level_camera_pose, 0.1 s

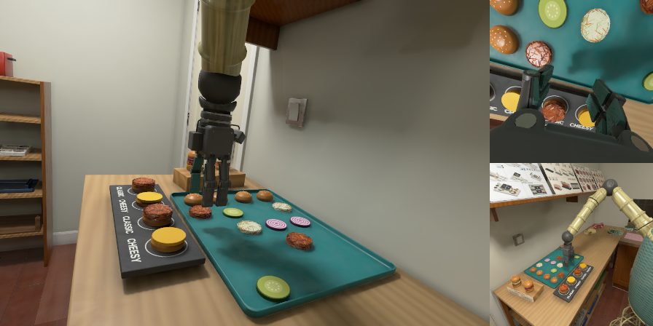R -55 190 543, 0 100 0, 48 0 -88, 71. Base. Camera 285, 3 21 98, 99 -14 0
R486548386500600500548500412071 B500500500

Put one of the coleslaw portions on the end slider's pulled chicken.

R498549390500600500548500412071
